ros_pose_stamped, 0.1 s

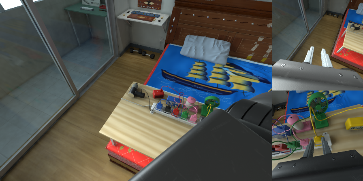R 202 -635 870, 36 -61 -71, -86 -50 0, 25. L 573 327 1147, 65 -44 -62, -66 -72 -19, 25. Base. Head -35 48. Camera 115 -45 1602, 55 -38 -74, -57 -82 0
right_pose: {position: {x: 0.2018, y: -0.6352, z: 0.8703}, orientation: {x: 0.802, y: -0.461, z: 0.330, w: 0.189}}
right_gripper: {position: 0.0255}
left_pose: {position: {x: 0.5731, y: 0.3270, z: 1.1472}, orientation: {x: 0.823, y: -0.364, z: 0.430, w: 0.075}}
left_gripper: {position: 0.0255}
base: {forward: 0.0000, left: 0.0000, turn_left: 0.000}
head: {pan: -0.611, tilt: 0.837}

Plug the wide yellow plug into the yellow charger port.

right_pose: {position: {x: 0.1963, y: -0.6240, z: 0.8942}, orientation: {x: 0.802, y: -0.460, z: 0.331, w: 0.190}}
left_pose: {position: {x: 0.5731, y: 0.3272, z: 1.1471}, orientation: {x: 0.822, y: -0.365, z: 0.430, w: 0.074}}
base: {forward: 0.0000, left: -0.0001, turn_left: 0.000}
